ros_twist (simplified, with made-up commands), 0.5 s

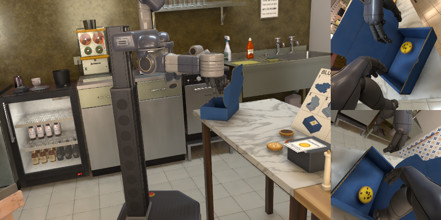R 385 40 957, 16 -7 -98, 40 92 0, 70, tips 15 4 124, 24 89 126, 7 89 126, -10 41 66, -21 40 59. L 363 219 962, 13 11 -99, -64 77 0, 70, tips 15 -4 124, 21 -89 126, 4 -90 125, -13 -90 121, -27 -90 109. Base. Camera 309 -1526 1335, -13 95 -28, 99 11 -8

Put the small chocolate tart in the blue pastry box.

right_twist: {linear: {x: -0.044, y: -0.146, z: 0.232}, angular: {x: 0.00, y: 0.00, z: -0.30}}
right_gripper: {position: 0.070}
right_thumb: {thumb_x: 0.000, thumb_y: 0.000, thumb_z: 0.000}
right_index: {index_x: 0.000, index_y: 0.000, index_z: 0.000}
right_middle: {middle_x: 0.000, middle_y: 0.000, middle_z: 0.000}
right_ring: {ring_x: 0.000, ring_y: 0.000, ring_z: 0.000}
right_little: {little_x: 0.000, little_y: 0.000, little_z: 0.000}
left_twist: {linear: {x: 0.000, y: -0.001, z: 0.000}, angular: {x: 0.00, y: 0.00, z: 0.00}}
left_gripper: {position: 0.070}
left_thumb: {thumb_x: 0.000, thumb_y: 0.000, thumb_z: 0.000}
left_index: {index_x: 0.000, index_y: 0.000, index_z: 0.000}
left_middle: {middle_x: 0.000, middle_y: 0.000, middle_z: 0.000}
left_ring: {ring_x: 0.000, ring_y: 0.000, ring_z: 0.000}
left_little: {little_x: 0.000, little_y: 0.000, little_z: 0.000}
cmd_vel: {linear: {x: 0.000, y: 0.000}, angular: {z: 0.000}}
